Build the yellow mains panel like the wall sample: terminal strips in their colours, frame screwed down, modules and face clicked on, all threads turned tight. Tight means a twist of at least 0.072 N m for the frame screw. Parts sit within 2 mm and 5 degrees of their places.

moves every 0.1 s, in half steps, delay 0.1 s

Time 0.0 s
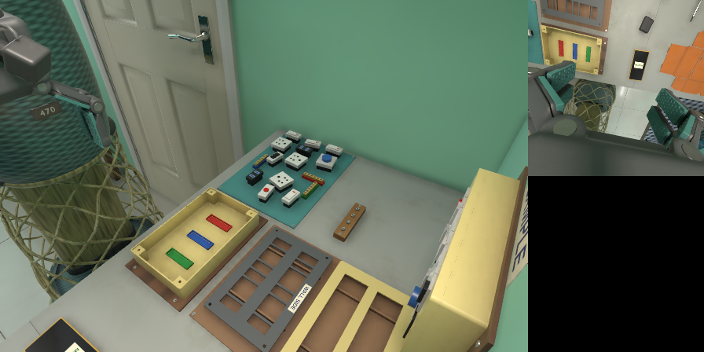C540 R438554322500600500434500425112e326451313

hold
B499500505
B497500518
R501500502 B495500535
B493500551
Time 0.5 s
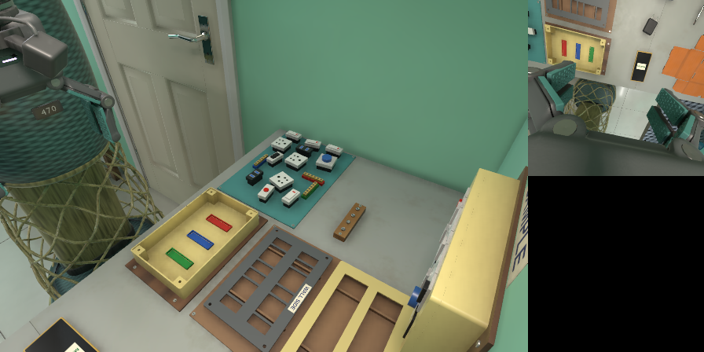C540 R441554326500600500436500423112e328451313

R505500503 B491499561
B490499566
B490499565
B491500559
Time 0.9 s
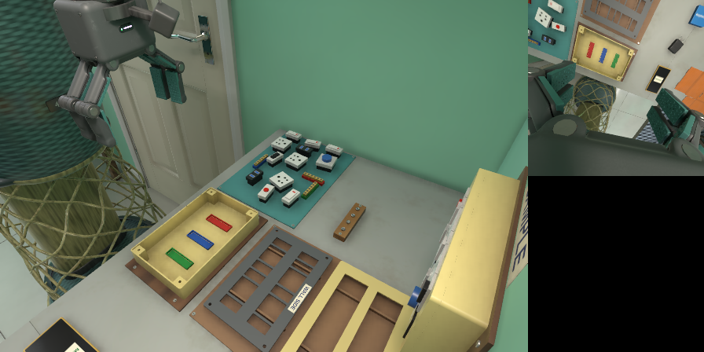C540 R459554350500600500452500412112e349451316

B492500549
B495500534
B498500516
R497500497
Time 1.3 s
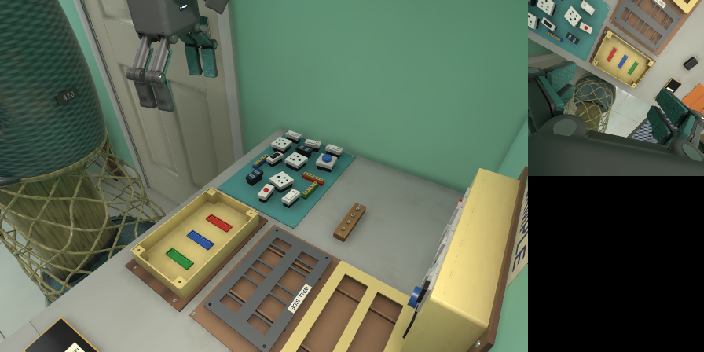C540 R468554367500600500463500407112e366451321

hold
R498498499
hold
hold
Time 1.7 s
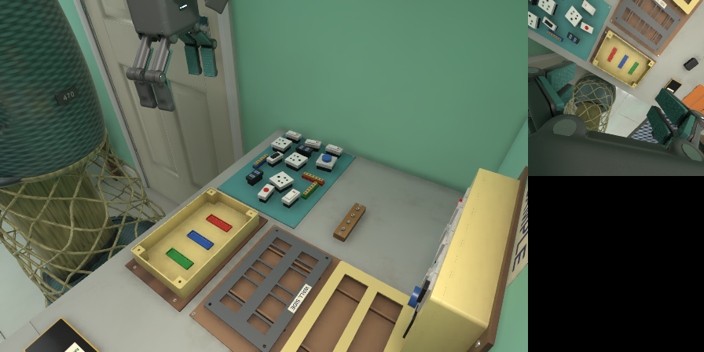C540 R468554367500600500463500407112e366451321

hold
hold
hold
R503502503500498500500
R507504504500494500500
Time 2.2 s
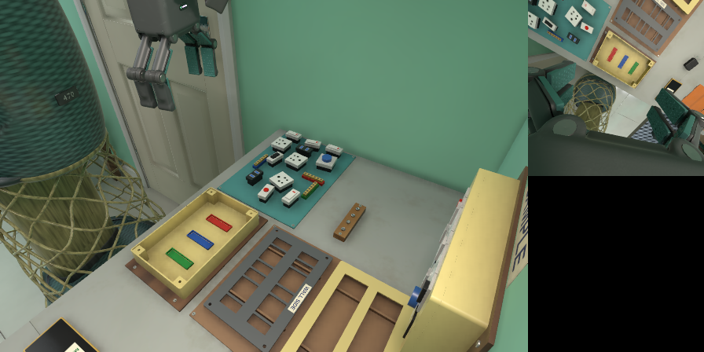C540 R468554367500600500463500407112e366451321

R511508505498490501500e517510496
R515512506498488501500e524514494
R520514509498486501500e529516493
R524516510498482501500e534520494
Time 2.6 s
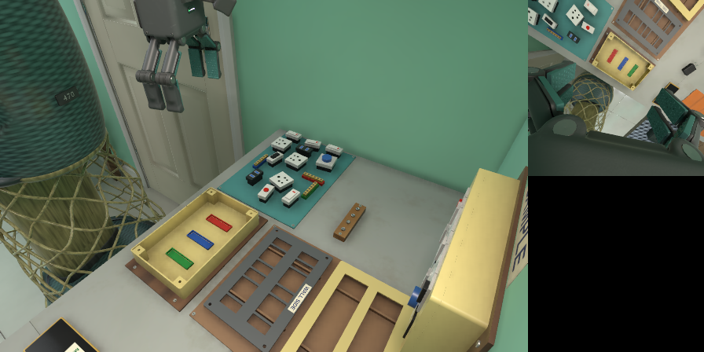C540 R470555368499600499469499405112e369453320

R526520513498480501500e539524494
R531522514498478501500e542528490
R533526515498476501500e546532489
R535528517499472502500e550536490
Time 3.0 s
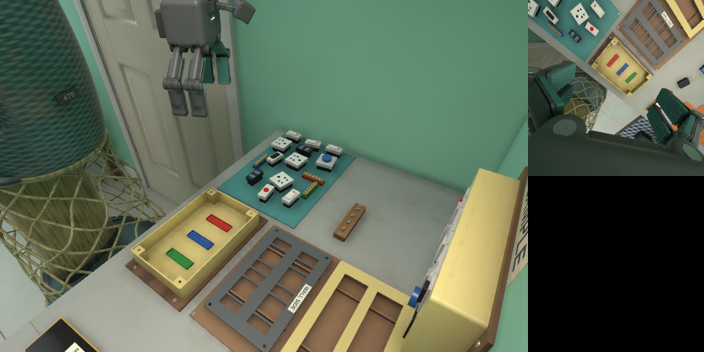C540 R476559371498600497484497401112e378458319

R538530520500470500500e552540489
R540532521498470499500e554544489
R540534521498470499500e556550490
R542536523499470502500e556554490
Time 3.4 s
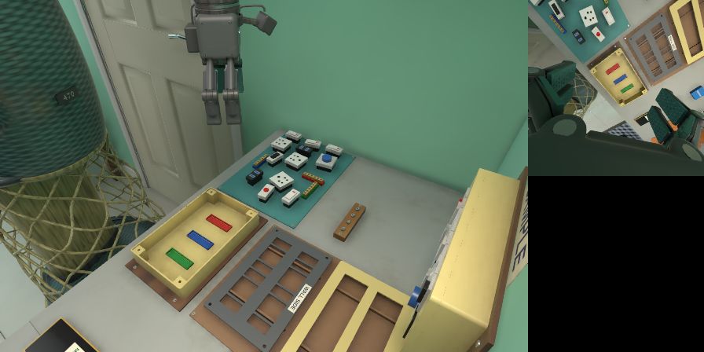C540 R483565374498600496503496400112e389467316

R543538524500470500500e556556492
R541540525500468500500e554558491
R541540525502468501500e552562491
R542540523502470501500e550566490
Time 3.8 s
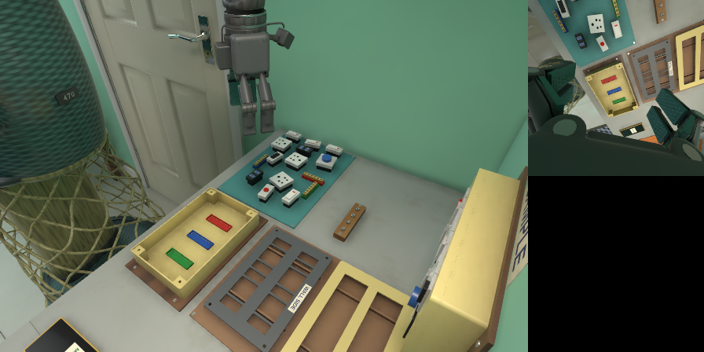C540 R493574379498600495529496404112e402479315

R540542523502470501500e548568492
R538540522502472499500e545566493
R536540522501474498500e541566494
R534538519502474499500e538566495
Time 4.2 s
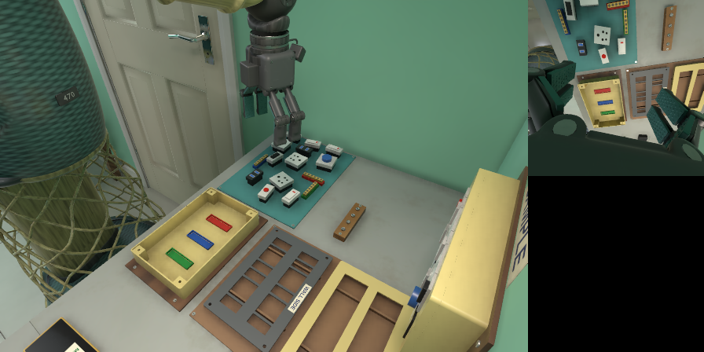C540 R502583384498600496550497413112e413493313

R532540519502476499500e534564496
R529536516502478499500e532562498
R525536517502480499500e528560497
R526532513502482499500e525558498
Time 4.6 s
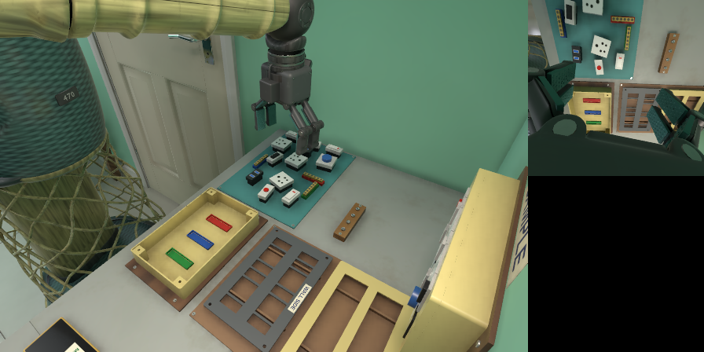C540 R508590388499600497563498423112e421508313

R522530512502484501500e521552499
R518528509502486501500e516546500
R516524508502488499500e513538499
R513522507502490499500e511536499
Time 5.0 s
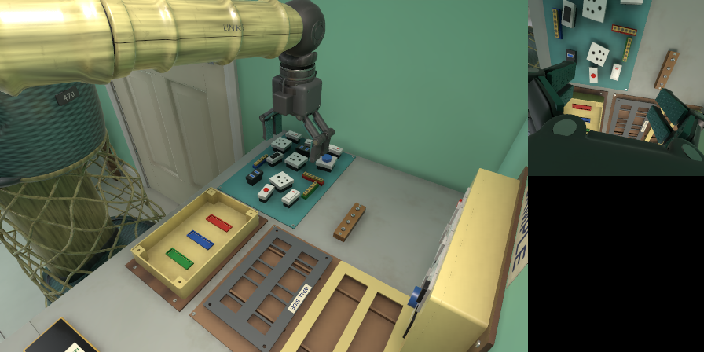C540 R514598391499600499574500432112e425519313

R509518504501492498500e510528501
R507514504500494500500e506522500
R505508503e502514499
R501504502500498500500
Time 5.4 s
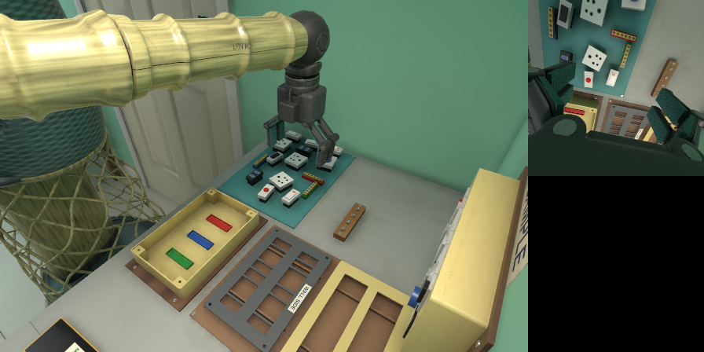C540 R516602392500600500578500437112e428525313

hold
hold
hold
hold
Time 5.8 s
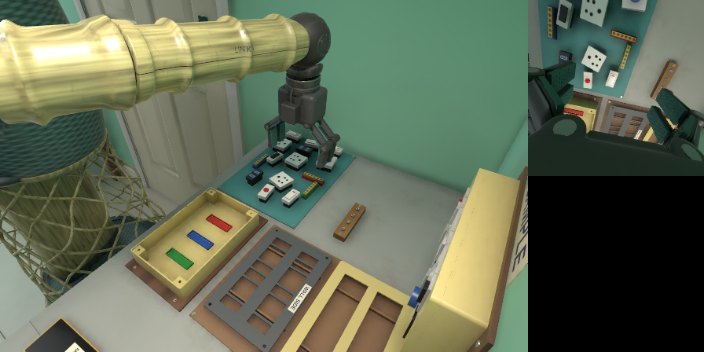C540 R517602392500600500579500438112e428526313

R509514506500500500460
R520532511500500500460
R536556522500500500460e530536528
R545570526500500500460e536548536
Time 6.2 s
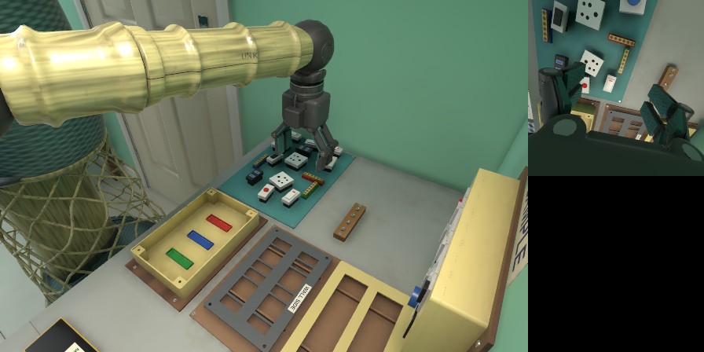C540 R520607394500600500579500438081e430527315

R532566521500500500460e529542530
R514546510501500498460
R503520503
hold
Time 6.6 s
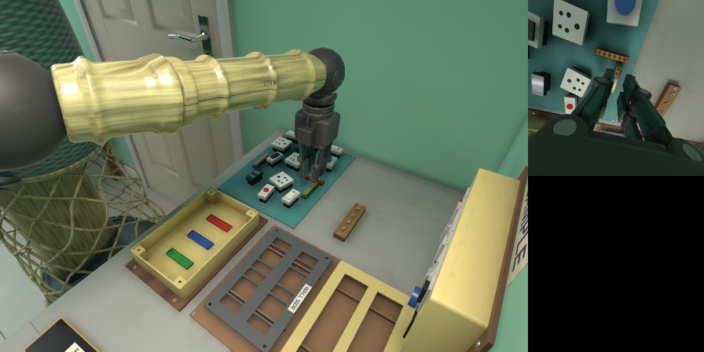C540 R525619397500600500579500438017e436536321

hold
R500500500
R500502500
R500512500
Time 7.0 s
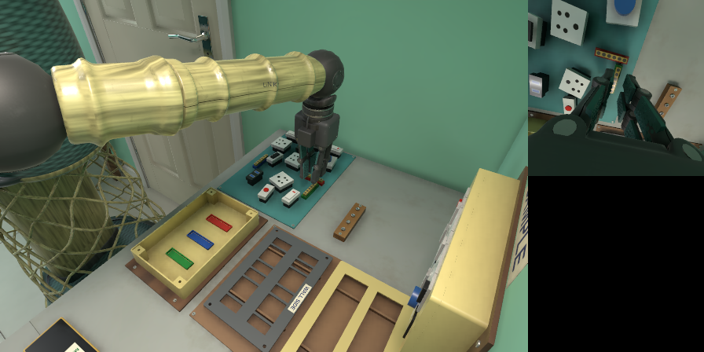C540 R525619397500600500579500438017e436536321

R499524502
R499534502
R500536500498500499500e505522503
R500532500
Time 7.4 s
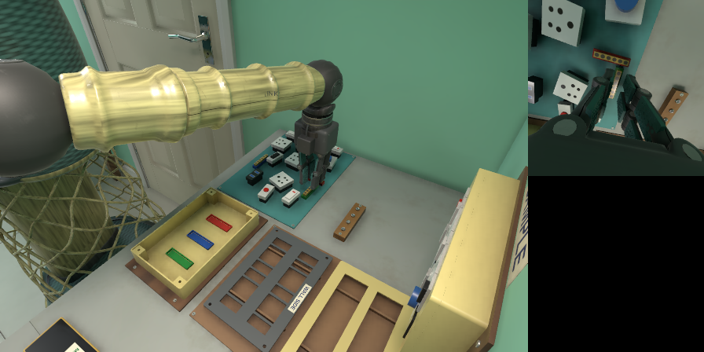C540 R525624397500600500579500438017e436538321

R499526502
R499514502
hold
R500500500
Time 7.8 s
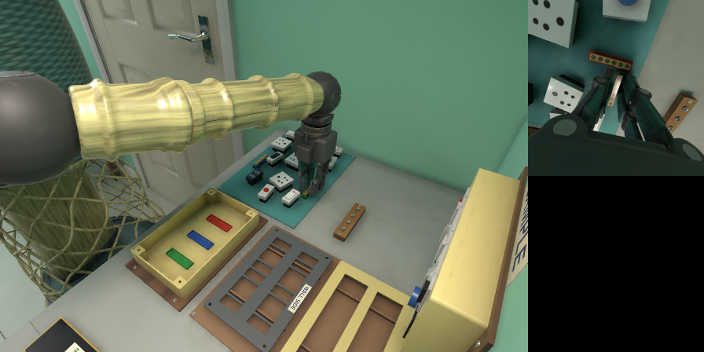C540 R525630398500600500579500438017e437541322

R500500500500500500483
hold
hold
hold
hold
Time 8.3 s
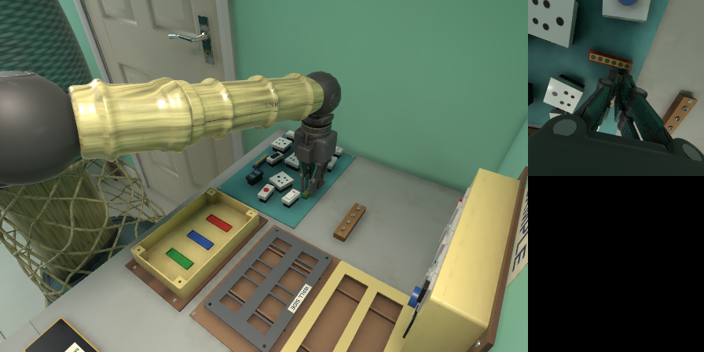C540 R525630397500600500579500438007e437541321

hold
R500482500
R498464499
R496444499e493474494
R491436496499496502500e488474489
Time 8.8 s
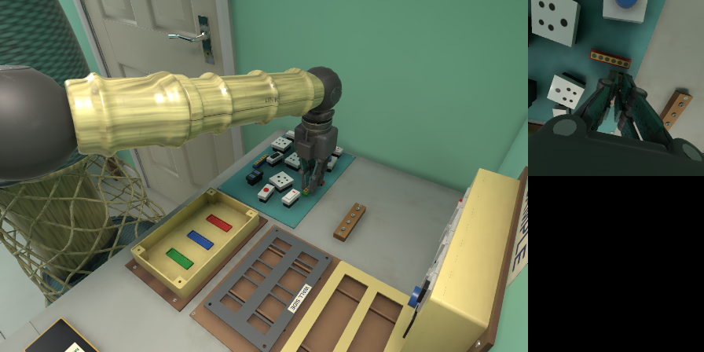C540 R525626397500600500579499438007e436539321

R467448477499480502500e472472466
R438470459500460500500e452482438
R419486446502448501500e438490422
R408494439501442502500e430496418
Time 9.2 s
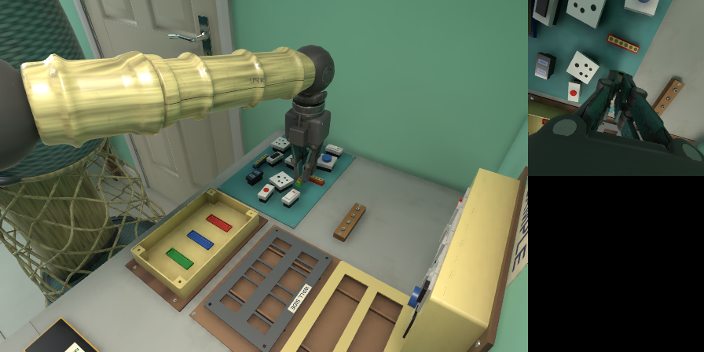C540 R518616393501600499587499451007e430533314

R404500438499440502500e424498418
R406500439499442502500e423500424
R406500439499442504500e423502430
R406502439499440504500e417502431
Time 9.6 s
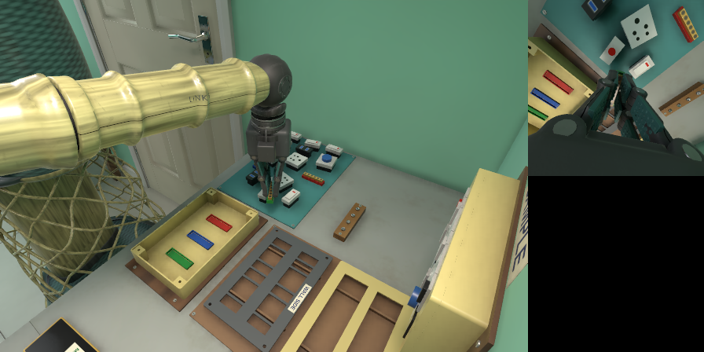C540 R501615381501600500599499487007e414533296

R406502439499440502500e412502434
R404500438499442502500e409508437
R405500436499442502500e404510440
R405502436499440502500e401510445
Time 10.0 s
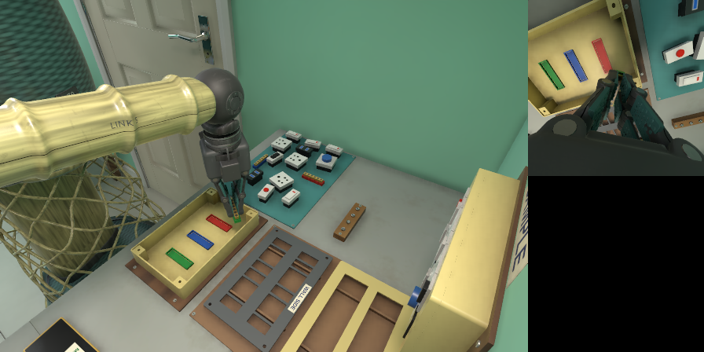C540 R478615366501600500594499535007e395533282

R404502438501440504500e396508448
R410504441501444504500e398512455
R431524455499456502500
R456544472499472502500
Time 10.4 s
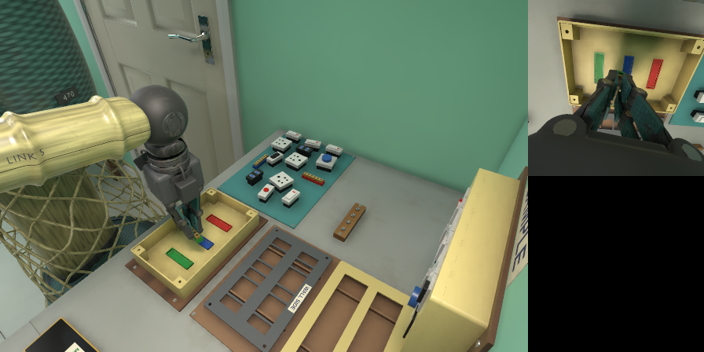C540 R458615353500600500570500571007e373536271

R481550487499486502500
R495542497
R500524500
hold
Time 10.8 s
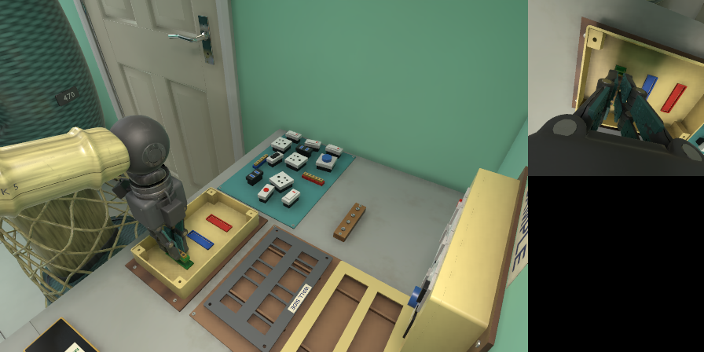C540 R452624349499600500560500580007e367539268

hold
hold
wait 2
R501498502
hold
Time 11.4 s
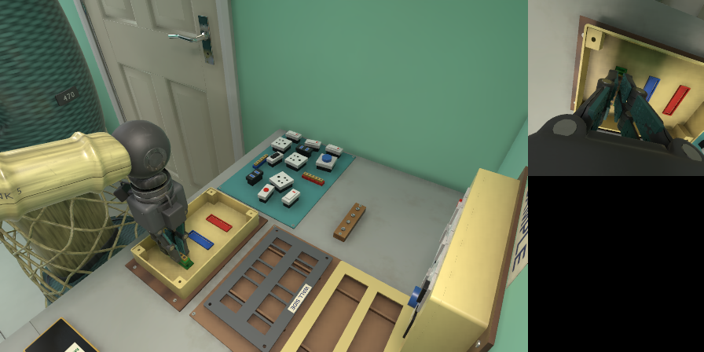C540 R452625349500600500560500580007e367540268

hold
hold
R499504502e499510498
R498510501500498500500
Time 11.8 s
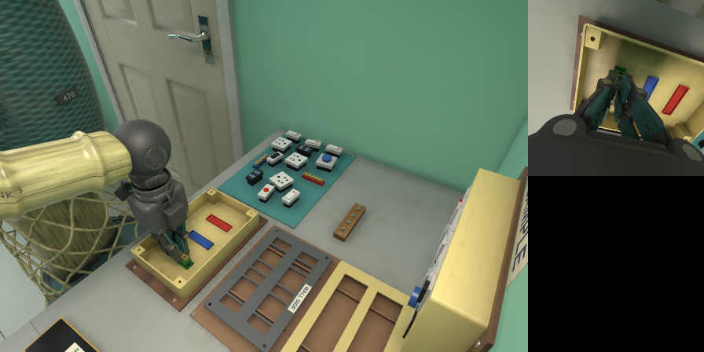C540 R452625349500600500560500580007e368540268

R498516501
R499516502
hold
R500502500
